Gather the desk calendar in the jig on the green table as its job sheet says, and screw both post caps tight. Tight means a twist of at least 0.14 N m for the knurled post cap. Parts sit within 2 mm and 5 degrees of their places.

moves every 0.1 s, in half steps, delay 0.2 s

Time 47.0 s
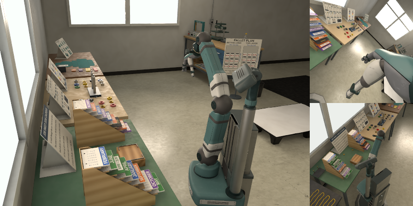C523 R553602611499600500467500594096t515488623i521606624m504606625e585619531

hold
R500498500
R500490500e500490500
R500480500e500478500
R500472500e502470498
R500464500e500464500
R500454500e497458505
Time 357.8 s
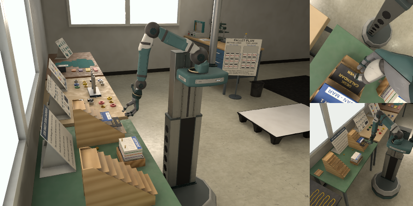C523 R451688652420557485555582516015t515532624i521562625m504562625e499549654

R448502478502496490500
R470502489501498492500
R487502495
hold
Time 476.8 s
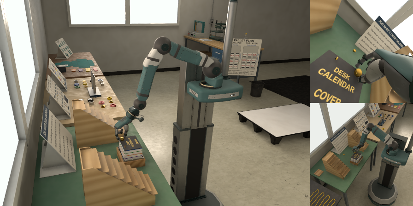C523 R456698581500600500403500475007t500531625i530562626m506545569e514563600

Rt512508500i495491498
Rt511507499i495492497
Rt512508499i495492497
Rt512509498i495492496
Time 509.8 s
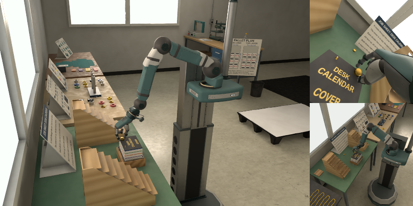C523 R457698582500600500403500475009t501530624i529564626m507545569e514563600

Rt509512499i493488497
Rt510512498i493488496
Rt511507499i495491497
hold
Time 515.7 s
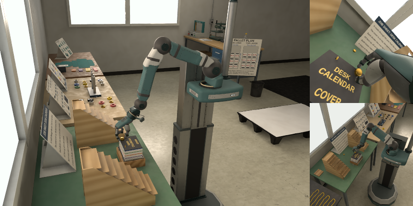C523 R457698581499600500403499475013t506527624i525566626m506545567e514563600

Rt506511499i496489498
Rt510512498i493488496
Rt511507499i495492497
Ri495492497
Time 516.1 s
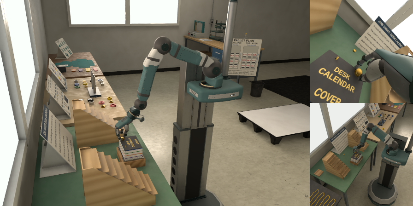C523 R457698581499600500403499475001t501535624i529557625m506545569e514563600

Rt511507499i495492497
Rt511508498i494493497m500500501
Rt512509497i494493496
Rt513509496i494492496
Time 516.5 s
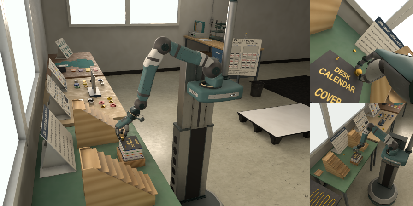C523 R457698581499600500403499475003t504533624i526557625m506545569e514563600

Ri494491496
Rt510511496i495491497
hold
Rt500495501i497506501
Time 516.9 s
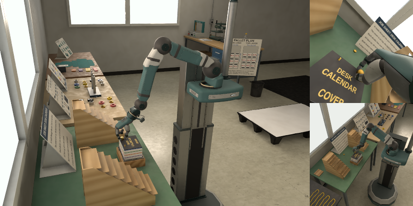C523 R457698580499600500403499474003t516534623i519558624m506545570e514563599

Rt498489502i498510501
Rt497488502i498510501
Rt493494500i502504500
Rt488499500i509500500
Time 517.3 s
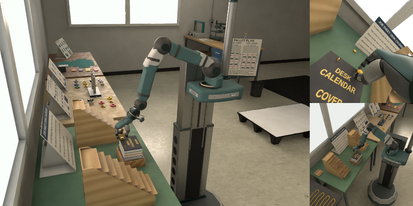C523 R457698581499600500403499475011t519529624i516565625m506545570e514563600

Rt485504500i514495500
Rt486507500i513493500
Rt494508500i506492500
Rt503510500i498490499
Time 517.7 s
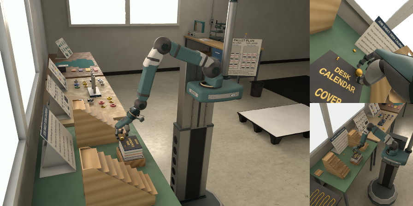C523 R457698581499600500403499475012t504528624i527565626m506545570e514563600

Rt509512499i493488497
Rt511508499
hold
Rt511507499i496493497
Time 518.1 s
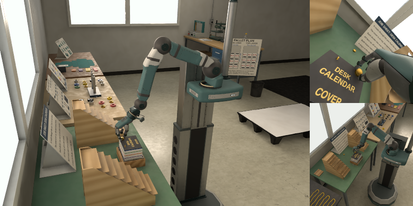C523 R457698581499600500403499475000t502535624i528556625m506545570e514563600

Rt511508498i495493497
Rt511508497i494493496
Rt512509497i494493497
Rt513510497i494493497
Rt510511496i495492497
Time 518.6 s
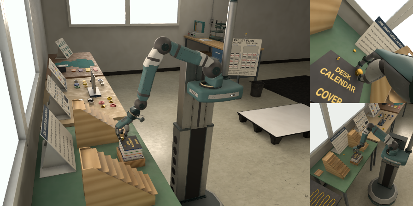C523 R457698581499600500403499475003t505533624i524557625m506545570e514563600

Rt507511496i496492497
Rt500495501i496506501
Rt497490502i497509501
Rt498487502i498511501
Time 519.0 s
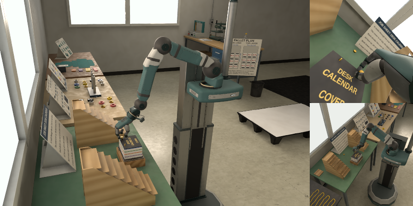C523 R457698580499600500403499475000t519538622i518556624m506545570e514563599

Rt496493500i501506500
Rt492498500i507501500
Rt486503500i512497500
Rt485507500i514493500
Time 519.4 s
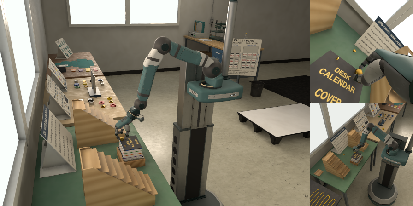C523 R457698581499600500403499475015t517526624i515567625m506545570e514563600

Rt490508500i509493500
Rt499509499i501491499
Rt507511499i495489498
Rt510512498i493488496
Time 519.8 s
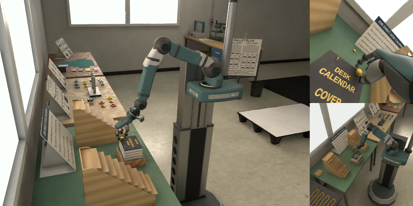C523 R457698581499600500403499475007t501531624i531561626m506545570e514563600

Rt510508500i495493498
Rt510507499
hold
Rt510508498i496493497
Rt510508498
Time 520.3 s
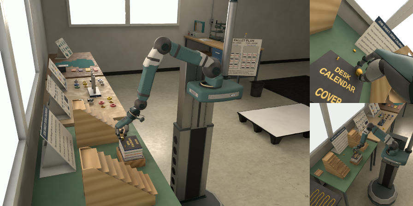C523 R457698581499600500403499475001t503534624i527556625m506545570e514563600

Ri495493497
Rt511509498
Ri496493497
Ri497493497
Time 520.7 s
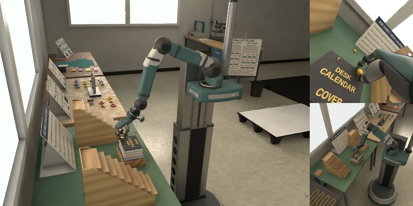C523 R457698581499600500403499475003t505532624i524557625m506545570e514563600

Rt498499499i501505500
Rt495496499i502507500
Ri503507500
Rt495499499i504503500
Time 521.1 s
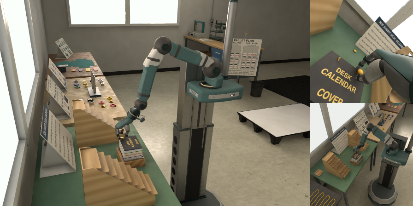C523 R457698581499600500403499475007t509531624i523560625m506545570e514563599

Rt495502500i505499500
Rt494504500i506496500
Rt495504500i504496500
Rt500506500i500494500
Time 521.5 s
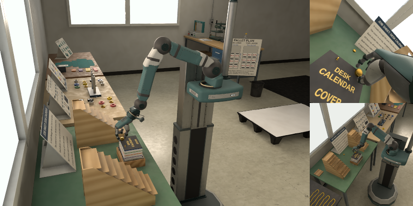C523 R457698581499600500403499475011t504529623i528564625m506545570e514563600

Rt506509500i495491499
Rt510512499i493488497
Rt511508499
Rt510507499i496493497
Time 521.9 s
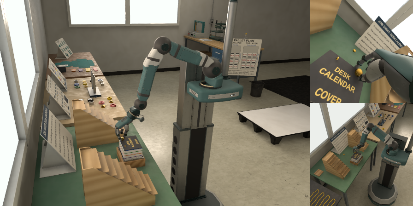C523 R457698581499600500403499475000t501535624i528556625m506545570e514563600

hold
hold
Rt509508499
Ri496493498
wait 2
Ri497493497
Rt507511498i497492497
Rt503506499i499497498
Rt498500500i503503500
Rt497497500i504505500
Rt500496500i501507501
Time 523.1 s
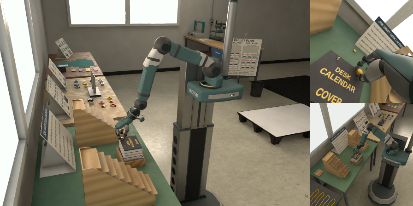C523 R457698581499600500403499475002t503534624i526557625m506545570e514563600

Rt506494499i495507500
Rt511494500i490506500
Rt512495500i489504500
Rt499501500i501500500
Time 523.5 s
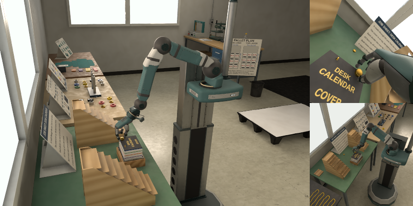C523 R457698581499600500403499475008t502531624i528563626m506545570e514563600

Rt502500500i497501500m500499504
Rt503499500i497501500
Ri494501500
hold
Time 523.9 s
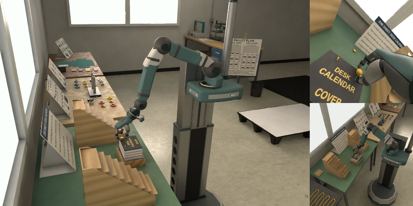C523 R457698581499600500403499475014t510527624i521567626m506544571e514563600

R501498503501500498500m500500501
hold
hold
hold
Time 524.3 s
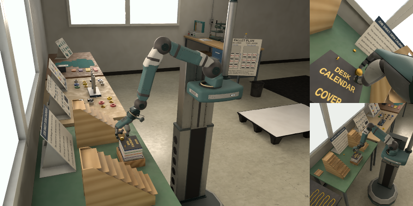C523 R457698581500600500403500475016t515525624i515568626m506544574e514562600

Rt500504501i500494500
hold
Rt500505500i500493500
Rt500506499i500499499
Rt500506500
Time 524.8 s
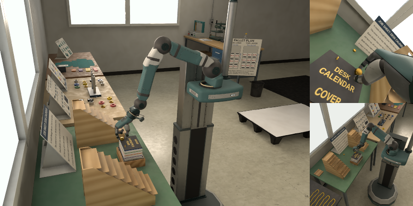C523 R457698582500600500403500475013t515527625i515566626m506544574e514562600

Rt500504499i501492498
R500500500t501507498i502486497m500500497
Rt501511496i503482495
Rm500500497
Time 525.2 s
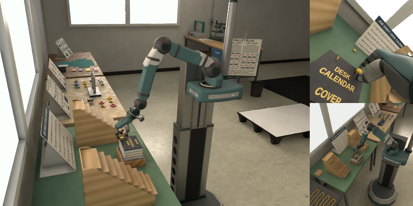C523 R457698582500600500403500475009t515531625i515566626m506544575e514562600

R502500501i502485496m500500497
Rm500500497
Rm500500497
hold
Rm500500497
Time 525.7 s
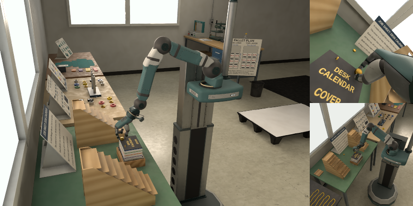C523 R457698582500600500403500475008t515531624i515564626m506544570e514562600

hold
hold
Rm500500497
hold
hold
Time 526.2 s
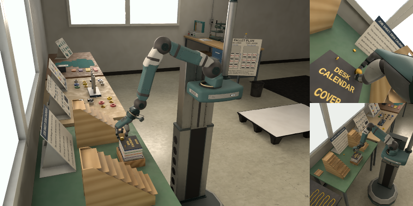C523 R457698582500600500403500475008t515531624i515564626m507544566e514562600

Rt502512497m500501498
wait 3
Rt500508498i501492498m500500501
Rt500497500i500503500m500500502
Rt499495500i501505500m500499503
Rt495496500i506503500
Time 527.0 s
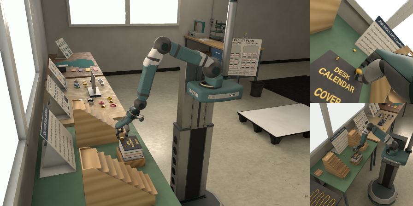C523 R457698582500600500403500475009t515530624i515564626m507545563e514562600

Rt489500500i510499500m500500502
Rt486505500i513495500m500500502
Rt490508500i510493500m500500502
Rt497509500i503492499m500500502
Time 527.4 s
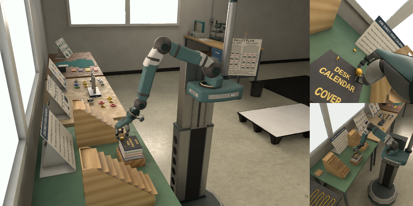C523 R457698582500600500403500475014t507527625i523567626m507544566e514562600

Rt505512499i496489498
Rt510513498i494487496
Rt511508499i495491497m500500501
Rt511508499
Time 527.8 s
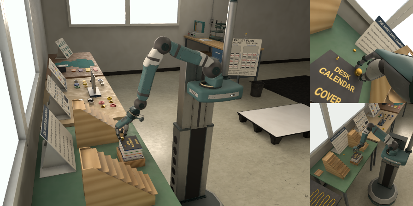C523 R457698582500600500403500475000t502536625i528558626m507544568e514562600

Ri495492497
Rt511509498i494492497
Rt512509497i494491496
Rt513510496i494491496
Rt513511496i495490496
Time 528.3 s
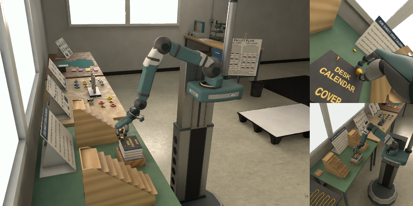C523 R457698581500600500403500475002t504534625i525559626m507544569e514562600

Ri495490496
Rt513513497
Rt508499500i496502500
Rt506497500i498504500
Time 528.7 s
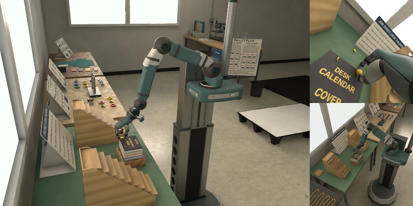C523 R457698581500600500403500475007t507531624i519562626m507544569e514563600

Rt502495500i499505500
Rt498497500i503503500
Rt491500500i508500500
Rt487504500i513496500
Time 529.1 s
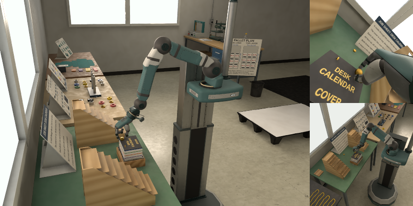C523 R457698582500600500403500475013t515528624i515567626m507544569e514562600

Rt487507500i512493500
Rt494508500i506493500m500500501
Rt502510499i498490498
Rt509513499i494487497
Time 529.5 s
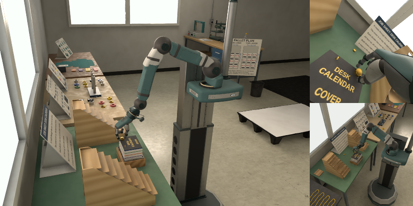C523 R457698582500600500403500475010t502530625i528564626m507544569e514562600

Rt510512498i494488496
Rt511508499i495491497
Rt511508499i495492497
Rt512508498i495492497
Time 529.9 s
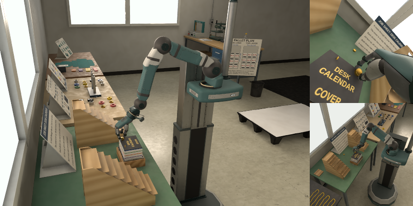C523 R457698582500600500403500475000t502536625i527558626m507544570e514562600

Ri495491496
Rt512510497i494491496
Rt512511496i494491496
Rt513511496i494490496
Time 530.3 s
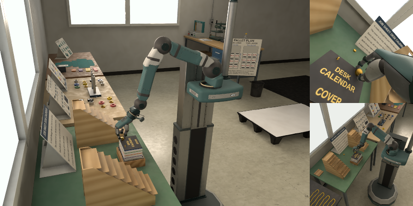C523 R457698581500600500403500475003t505534625i525559626m507544570e514562600

Rt513512496
Rt513513497
Rt509509498i499492498
Rt507500500i499501500
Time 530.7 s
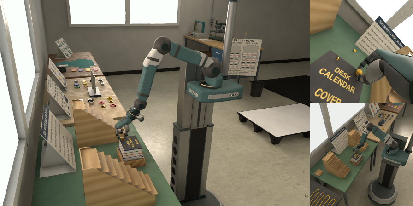C523 R457698581500600500403500475007t506531624i517562626m507544570e514563600

Rt506495500i499506500
hold
hold
hold
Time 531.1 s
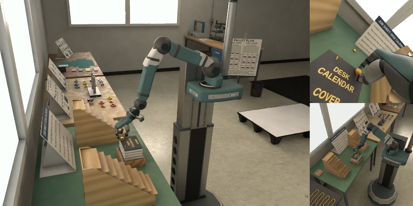C523 R457698582500600500403500475011t513529624i515565626m507544570e514562600

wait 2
Rm500500502
Ri500500499
Rm499500502
R500488500t500492501i500506500m499500502
R502466501i500507500
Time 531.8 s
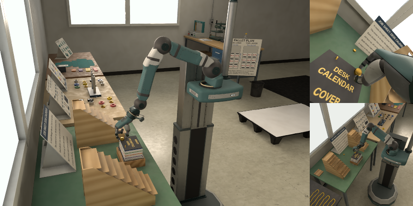C523 R457698582500600500403500475015t515526624i515569626m507544571e514562600

R524462506t500494500m500500502
R558474516m500499501
R583488525m500499501
R595500528500502500500
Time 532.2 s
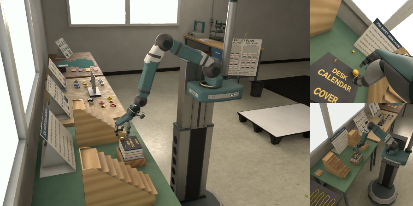C523 R459692582500600500403500475025t515519625i515575625m506544573e516557601

R601506528
R601506528
R589506525
R570504519
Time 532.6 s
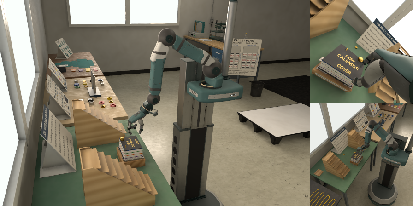C523 R479691588500600500403500476026t515519624i515575625m506543574e519552602

R545502513
R519502506
hold
hold
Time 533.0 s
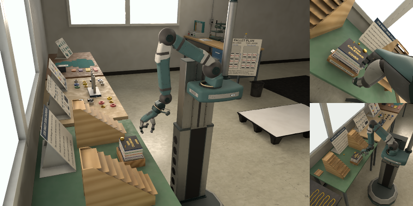C523 R494692592500600500403500476026t515519624i515575625m506543574e519551602

hold
B502500497
B506500486
B513500472
